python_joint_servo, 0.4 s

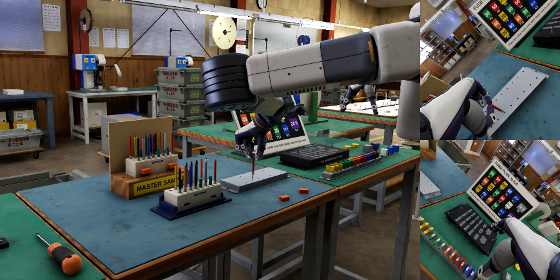R joints 10 138 -50 130 -36 3 155, 356 -471 209, 0 0 -100, 100 0 0, 96, tips 15 -12 123, 21 106 124, 4 106 125, -13 107 122, -28 104 102. L joints 78 28 -99 110 -146 61 -107, 528 -6 85, 8 -4 -100, -90 43 -9, 0, tips 17 -37 106, 19 -53 108, 7 -43 68, -9 -40 60, -21 -40 55. Torso joints 701. Base. Camera -24 963 372, 58 -79 -20, -80 -59 2
right.servo_j([0.169, 2.417, -0.873, 2.260, -0.636, 0.046, 2.709])
right.gripper.move(0.096)
right.move_thumb(0.015, -0.012, 0.123)
right.move_index(0.021, 0.106, 0.124)
right.move_middle(0.004, 0.106, 0.125)
right.move_ring(-0.013, 0.107, 0.122)
right.move_little(-0.028, 0.104, 0.102)
left.servo_j([1.358, 0.495, -1.735, 1.915, -2.549, 1.072, -1.874])
left.gripper.move(0.000)
left.move_thumb(0.017, -0.037, 0.106)
left.move_index(0.019, -0.053, 0.108)
left.move_middle(0.007, -0.043, 0.068)
left.move_ring(-0.009, -0.040, 0.060)
left.move_little(-0.021, -0.040, 0.055)
torso.move(0.701)
base.move(0.000, 0.000, 0.000)

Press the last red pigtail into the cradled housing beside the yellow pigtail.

right.servo_j([0.168, 2.420, -0.871, 2.263, -0.635, 0.045, 2.710])
left.servo_j([1.513, 0.619, -1.689, 2.002, -2.346, 1.079, -1.979])
left.move_thumb(0.019, -0.051, 0.097)
left.move_index(0.022, -0.041, 0.100)
left.move_middle(0.007, -0.043, 0.065)
left.move_ring(-0.010, -0.041, 0.058)
left.move_little(-0.021, -0.041, 0.053)
